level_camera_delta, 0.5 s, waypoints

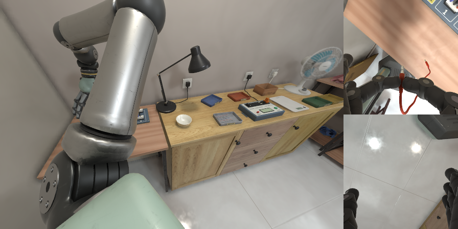R 482 557 -186, 0 100 0, -71 0 71, 126, tips 0 -75 145, 23 74 147, 0 74 147, -23 74 147. L -352 311 438, -11 97 -21, 62 23 75, 1, tips 0 11 129, 23 -78 145, 0 -8 131, -23 -78 145. Base. Head 45 38. Camera 552, 0 62 79, 100 0 0

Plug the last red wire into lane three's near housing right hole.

R500500500 L508508524494610508499t500485489i500500500m500524480r500500500
